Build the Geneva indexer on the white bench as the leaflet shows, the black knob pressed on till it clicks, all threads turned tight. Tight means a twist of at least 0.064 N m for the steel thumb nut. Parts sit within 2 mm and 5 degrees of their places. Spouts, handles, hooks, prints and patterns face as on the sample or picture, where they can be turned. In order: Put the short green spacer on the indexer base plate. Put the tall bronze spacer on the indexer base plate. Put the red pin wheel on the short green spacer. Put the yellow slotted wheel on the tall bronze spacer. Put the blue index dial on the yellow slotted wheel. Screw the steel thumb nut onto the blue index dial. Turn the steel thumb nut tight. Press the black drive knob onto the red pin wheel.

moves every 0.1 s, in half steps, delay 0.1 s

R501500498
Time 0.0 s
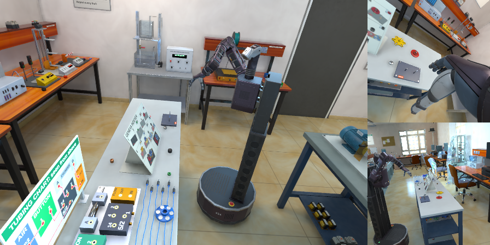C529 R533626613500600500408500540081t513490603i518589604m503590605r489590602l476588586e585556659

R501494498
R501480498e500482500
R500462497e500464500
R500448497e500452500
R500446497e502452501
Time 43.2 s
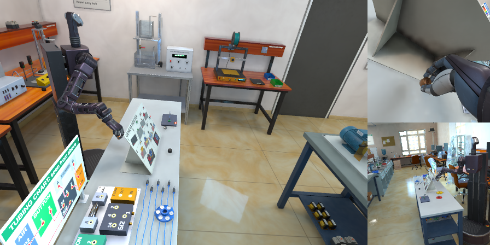C529 R413684529505600498595495468014t511528605i519555604m503554603r492534556l482533550e327652558

R511498620500492493500
R511496617500494493500e490518525
R512498618499494494500e494502505
R515500618499494494500e504506505
R521498617500494493500e519512508
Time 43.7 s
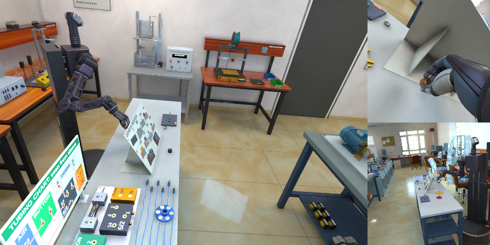C529 R416683558510599497596489473014t511528605i519555604m503554603r492534556l482533550e324658566

R529498615500494493500e534526521
R537498614500492493500
R547500611501492496500
R557500603501492496500
R569498597500492497500
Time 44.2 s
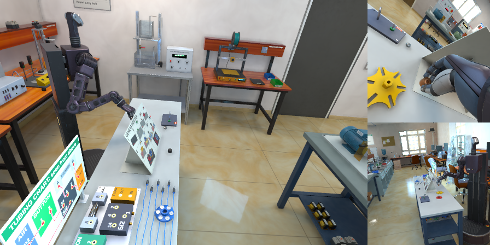C529 R424683586516599498596484478014t511528605i519555604m503554603r492534556l482533550e333665573

R576498590501492498500
R582500582502494501500
R590500577502494501500
R594500571500492503500
R597500568501492506500
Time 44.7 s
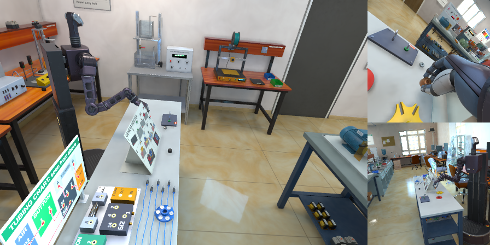C529 R444683607516599499597484484014t511528605i519555604m503554603r492534556l482533550e357671586

R596500565501492508500
R596500565501492508500
R598500566500492510500
R598500566500494510500
R595502566499494512500
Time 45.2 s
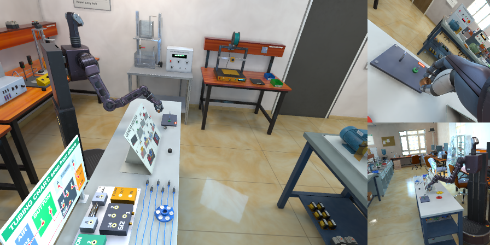C529 R468684623509600500599491490014t511528605i519555604m503554603r492534556l482533550e382666600

R589504565499494512500
R572508555500494510500
R555512543500496507500
R532514527
R514512515502498501500
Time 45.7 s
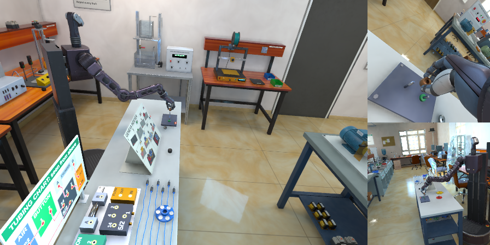C529 R488685637500600499600500495014t511528605i519555604m503554603r492534556l482533550e402652615

R501508506
hold
hold
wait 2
R496498499
hold
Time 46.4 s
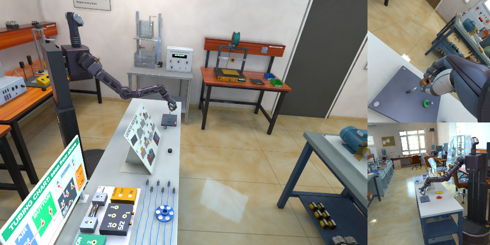C529 R490687639499600500600501495014t511528605i519555604m503554603r492534556l482533550e404650617

R497498498
hold
hold
hold
R491500503496500502500
R484502509495500504500
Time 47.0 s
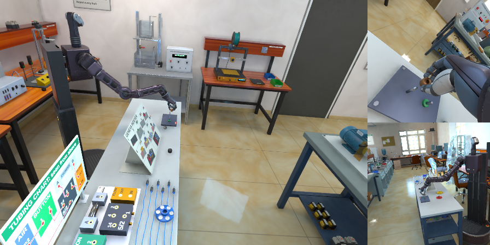C529 R490687639499600500600501496014t511528605i519555604m503554603r492534556l482533550e404650617

R481504509495500504500
R483502507495500504500
R489500505
hold
hold
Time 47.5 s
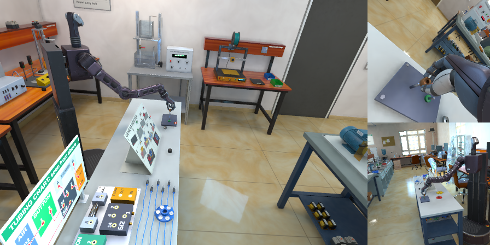C529 R487688640496600496600504495014t511528605i519555604m503554603r492534556l482533550e403651618

R497498500
hold
R496498502
hold
R496502502
R496508502
R497514500
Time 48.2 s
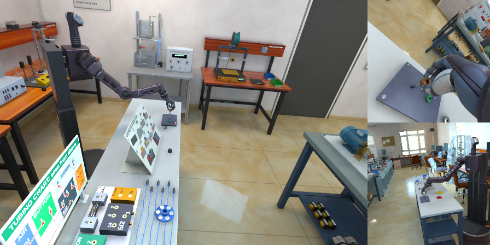C529 R487689640496600496600504495014t511528605i519555604m503554603r492534556l482533550e403651618

R497518500
R497526500
R497536500
R497542500
R497544500
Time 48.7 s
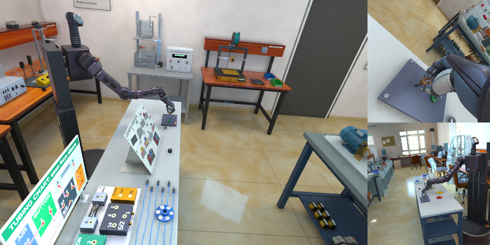C529 R487696640496600496600504495014t511529605i519555604m503554604r492534556l482533550e402651618

R497538500
R497528500
R497516500
hold
hold
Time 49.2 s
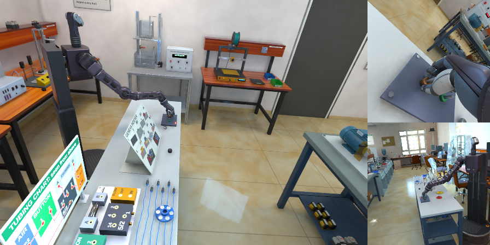C529 R487704640496600496600504495014t511529605i519555604m503555604r492534556l482533550e402651619

hold
Rt501508498i500496499m500497499
Rt500503500i500499500m500499500
Rt500499500i500501500m500501500
Rt500497500i500503500m500503500
Rt500495499i500505500m500505500
Rt501488499i500509501m501509501
Rt502491499i500505500m502506501
Ri500499500m502500501
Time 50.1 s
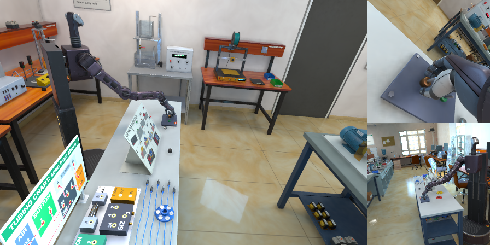C529 R487704640496600496600504495030t511520605i520563605m503563604r492534556l482533550e402651619

R497490500t501499500
R497474500i500498500m501498500
R497450500
R500424500
R507412483501500498500
